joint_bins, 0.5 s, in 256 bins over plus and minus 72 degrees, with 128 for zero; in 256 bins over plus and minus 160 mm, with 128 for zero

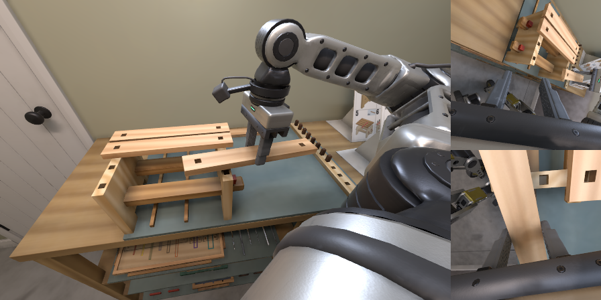R joints 90 86 -68 136 109 -101 -14, 276 -298 213, 1 8 -100, 91 -41 -2, 46. L joints 97 61 -71 103 -57 77 -149, 437 162 326, 13 -68 -72, -33 -72 61, 44. Torso joints 459. Base. Camera 104 -56 462, 57 -51 -64, -66 -75 0

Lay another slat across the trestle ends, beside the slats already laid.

139 75 119 102 123 120 167 78 128 128 128 128 128 128 128 102 127 128 128 128
